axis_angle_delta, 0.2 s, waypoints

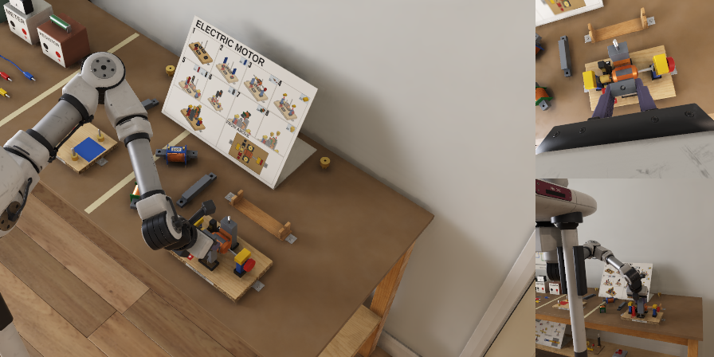R 579 -258 918, 59 -1 -80, 0 -100 0, 36. Base. Camera -98 -890 2277, 52 36 -77, 62 -78 5

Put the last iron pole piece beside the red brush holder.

position: -0.1 0.0 -1.7; rotation: 0.34 0.91 0.26 0.3; gripper: 0.0
base: 0.0 0.0 0.0
